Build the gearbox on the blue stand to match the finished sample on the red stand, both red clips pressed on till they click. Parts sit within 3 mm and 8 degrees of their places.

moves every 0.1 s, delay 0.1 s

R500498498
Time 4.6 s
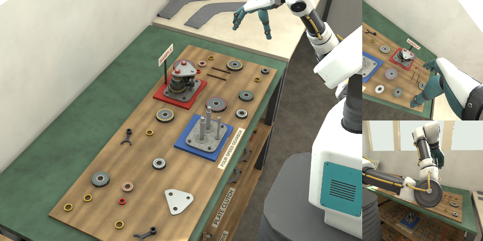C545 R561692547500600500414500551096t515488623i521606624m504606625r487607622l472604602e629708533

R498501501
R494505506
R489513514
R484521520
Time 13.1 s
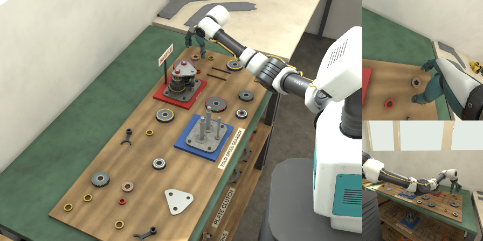C545 R519754609500600500445500583075t515502625i524590625m506593625r490540566l479539560e581721526

R501513499t500511500i500495500m500488500
R501512498t500504500i500496500m500495500
R501507498t500503500m500497500
Rm500498500
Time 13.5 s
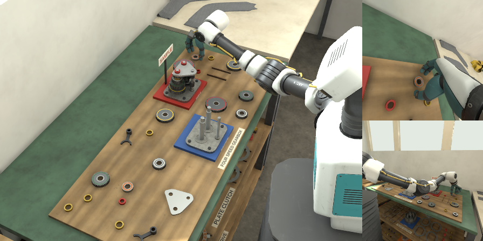C545 R519759609500600500445500583053t515513625i524580626m506580625r490540566l479539560e581723525

Rt500512499i499494500m500493499r500500498l500500498
Rt500504500i500498500m500498500r500500499l501500500
Rt500499500i500501500m500501500r500500501
Rr500500501l500500501
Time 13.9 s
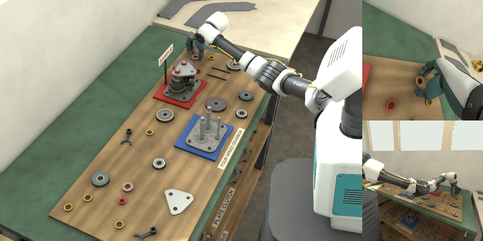C545 R519760609500600500445500583042t515519624i524576626m506576625r490540565l479539559e581723525

R501498498
R501499498
R501500498
R502500499
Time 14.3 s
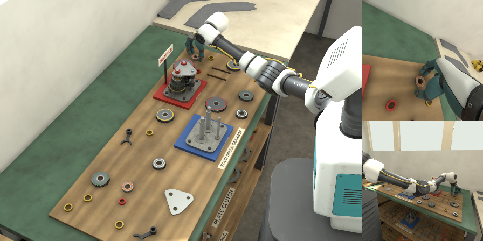C545 R519760609500600500445500583049t515515624i524578626m506578625r490540566l479539560e581723525

R502500499
R501500498
R501500498
R501500498
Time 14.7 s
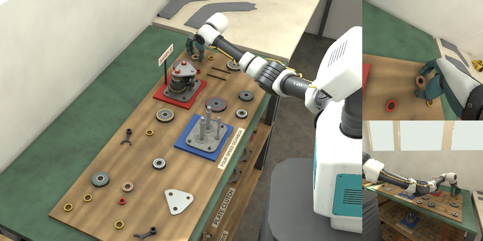C545 R519761609500600500445500583049t515515624i524578626m506578625r490540566l479539560e581723525

R501500498
R501500498
R501500498
R502501498
R502502498
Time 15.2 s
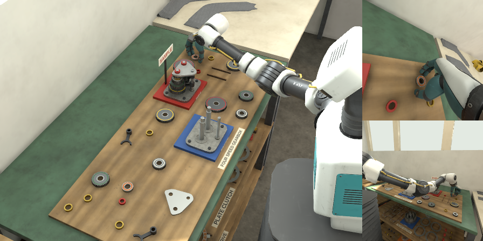C545 R519762609500600500445500583049t515515624i524578626m506578625r490540566l479539560e581724525

R501498498
Rm501500500
hold
hold
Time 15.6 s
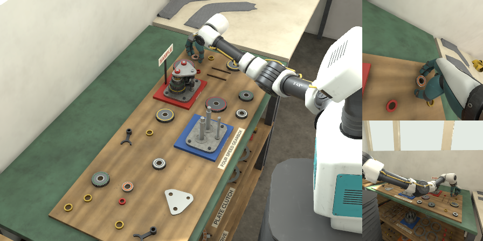C545 R519762609500600500445500583049t515515624i524578626m507579625r490540566l479539560e580724525

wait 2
Rt500505500i500495500m500495500
hold
Rt500505500i500495500m500495500
R502498498t500504500i500494500m500495500
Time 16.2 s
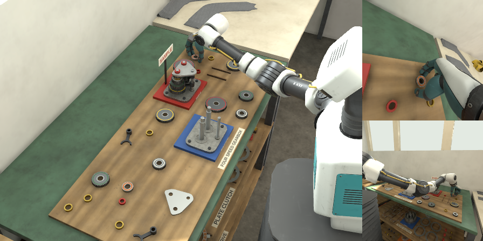C545 R518762609500600500445500583042t515519624i524576626m507574625r490540566l479539560e580724525

Rt500504500i500494500m500495500
Rt500504500i500494500m500495500
Rt500504500i500493500m500495500
Rt500499500i500493500m499500500
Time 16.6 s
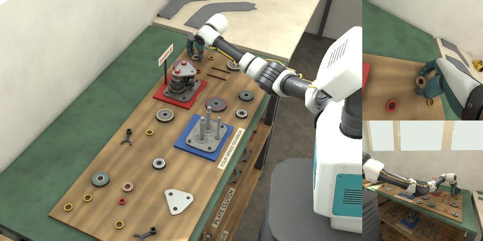C545 R519762609500600500445500583033t515522625i524571626m507569626r490540566l479539560e581724525

Rt500499500i500492500
Ri500492499
Ri499490499
Rt500505499i499495498m500498499
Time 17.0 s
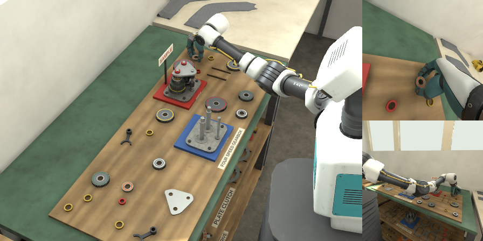C545 R519761609500600500445500583032t515521625i525565626m506570625r490540566l479539560e581724525

Rt501512498i499494498m500495499r500501498l500500498
Rt501518496i498492497m500493498r500500497l501500497
Ri498491497r500500497
Ri498490497m500494498r500500497l501501497
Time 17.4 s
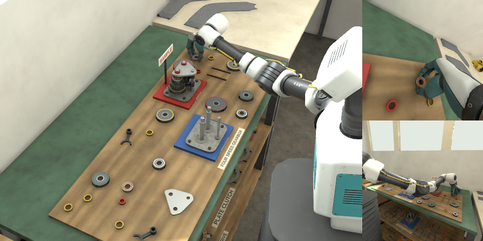C545 R519762609500600500445500583028t515523624i524565626m506568625r490540564l479539557e581724525

Rt502515497r500500497
R501496499r500500497l500500498
R501489499r500500497l500500498e497490499
R501480498501500501500e496481498
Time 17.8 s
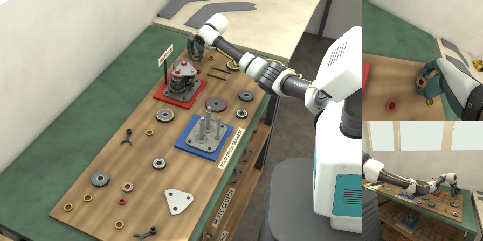C545 R519761609500600500445500583028t515523624i524564626m506568625r491540560l479540554e580723525

R501471498r500501497l500501498e495471496
R502468498e493467496
R501471498e491468496
R501475498m500493498r499501499l500501499e492470496
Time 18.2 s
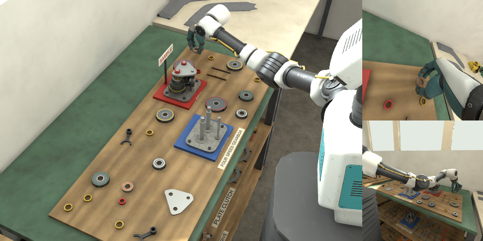C545 R519749609499600501445499583028t515523624i524564626m506568625r491541557l479541552e579711523

R501479498e493470496
R501477498e493469496
R501476497r500501499e492468496
R501476497e492467496
